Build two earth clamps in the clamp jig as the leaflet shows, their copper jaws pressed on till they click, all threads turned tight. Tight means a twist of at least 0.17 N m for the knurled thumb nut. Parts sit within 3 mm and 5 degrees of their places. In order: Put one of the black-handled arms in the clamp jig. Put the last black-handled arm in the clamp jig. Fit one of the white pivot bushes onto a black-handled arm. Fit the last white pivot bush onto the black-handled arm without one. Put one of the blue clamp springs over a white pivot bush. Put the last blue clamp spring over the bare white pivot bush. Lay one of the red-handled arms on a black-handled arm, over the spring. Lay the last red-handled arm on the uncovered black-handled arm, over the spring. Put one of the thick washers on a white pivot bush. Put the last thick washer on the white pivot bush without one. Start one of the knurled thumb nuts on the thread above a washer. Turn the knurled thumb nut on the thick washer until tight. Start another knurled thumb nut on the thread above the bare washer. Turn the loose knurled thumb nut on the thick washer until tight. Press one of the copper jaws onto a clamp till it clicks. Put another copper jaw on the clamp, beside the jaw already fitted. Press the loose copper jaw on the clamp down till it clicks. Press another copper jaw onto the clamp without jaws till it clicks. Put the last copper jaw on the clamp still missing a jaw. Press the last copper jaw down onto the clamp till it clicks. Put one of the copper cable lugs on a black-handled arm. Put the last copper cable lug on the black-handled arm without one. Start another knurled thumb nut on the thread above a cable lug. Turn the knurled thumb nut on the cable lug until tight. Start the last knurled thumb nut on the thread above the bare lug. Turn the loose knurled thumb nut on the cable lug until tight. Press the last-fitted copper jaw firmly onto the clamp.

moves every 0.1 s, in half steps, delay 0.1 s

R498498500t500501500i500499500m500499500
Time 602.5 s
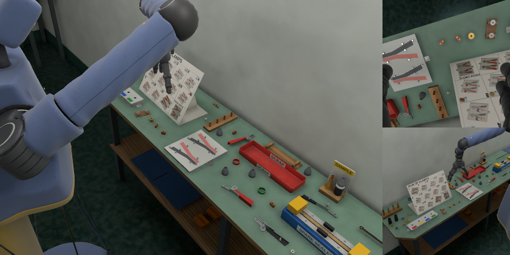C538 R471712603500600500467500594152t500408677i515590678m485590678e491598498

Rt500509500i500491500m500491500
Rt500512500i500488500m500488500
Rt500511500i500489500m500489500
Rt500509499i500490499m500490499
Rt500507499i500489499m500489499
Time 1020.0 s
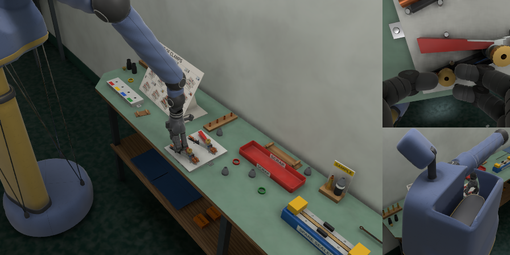C538 R488779566500600501540500408018t500479659i515520660m485519660e436600534

Rt500505500i500495500
Rt500499500i500495500m500499501
Rt500500499i500499499m500499499
Rt500502498i500498499m500498499
Rt500504497i500498498m500497498
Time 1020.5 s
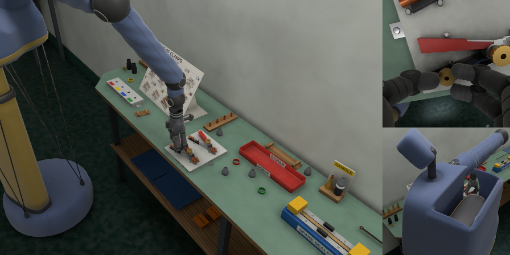C538 R488779566500600501540500408014t500480659i515515661m485516660e436600534

Rt500504498m500498499
hold
R498498500
R498500500
Rt500504498
Rt500505498i500497498m500497498
Rm500496498
hold
R498500500500504500500i500496498
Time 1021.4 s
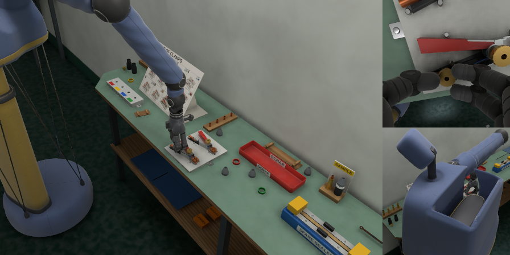C538 R488779566500600501540501408013t500480658i515516660m485516660e436600534

R498500500500524500500t500506497m500495498
R498500500500548500500e500516498
R498500500498574500500
R498500500498592500500
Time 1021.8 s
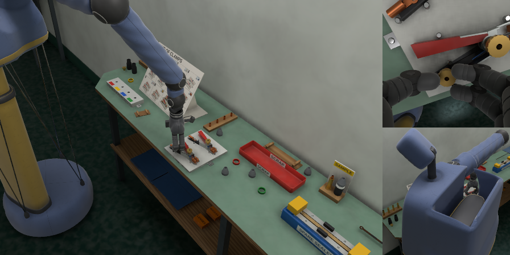C538 R488779566500600500506500400013t500480658i515516660m485516660e435601533

R498500500500596498500i500495498e498522496
R498500500500598498500
R498500498500600500500e496524494
R498500498500600500500
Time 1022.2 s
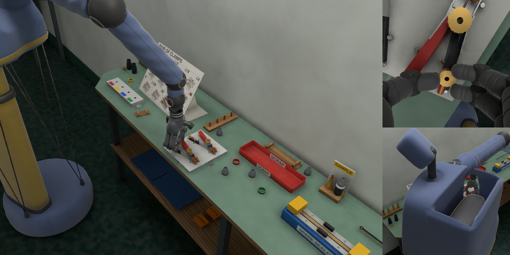C538 R488779566501600500445500417013t500480658i515516660m485516660e433603531

R498500498500600500500
R498500500500600500500e496524494
R498500500500598500500
R498500498500598500500e494528492
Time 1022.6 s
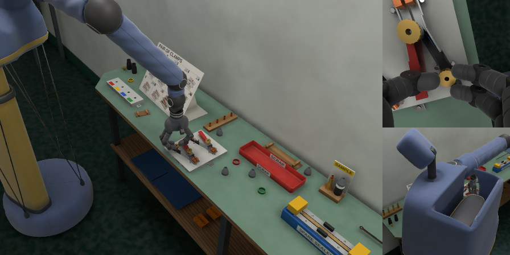C538 R489779566500600500401500487013t500480658i515516660m485516660e429608527

R498500498500598500500
R496500498500600500500e492528492
R496500500500600500500e492532492
R496500500500600500500e486536488
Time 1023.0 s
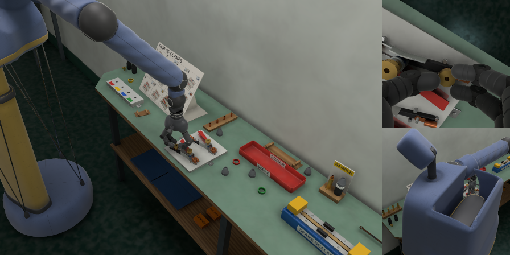C538 R489779566500600500414500551013t500480658i515516660m485516660e426612524

R496500500500600500500
R496500498500602500500e486540490
R496500500500604500500e482544489
R496500500500604500500e480546489
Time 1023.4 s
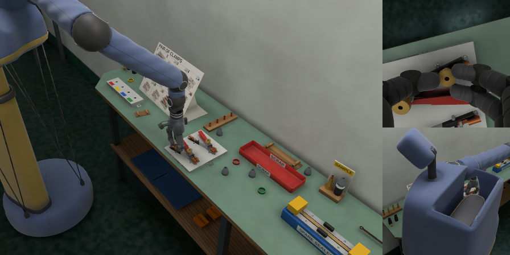C538 R488779565500600500473500596013t500480658i515516660m485516660e421619520

R496500500500604502500e484546493
R496500500500604500500e482550493
R496500502498602500500e478554493
R496502500500604500500
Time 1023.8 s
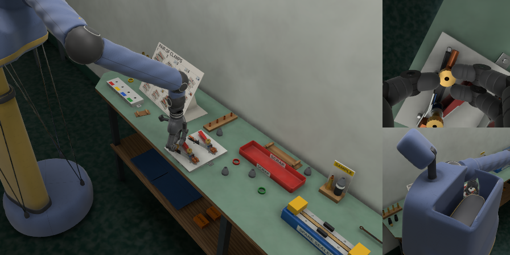C538 R488779565500600500558500581013t500480658i515516660m485516660e413631516

R496502502500604500500e478554497
R496502500500602500500
R498502502500602500500e478558501
R498502502500602500500
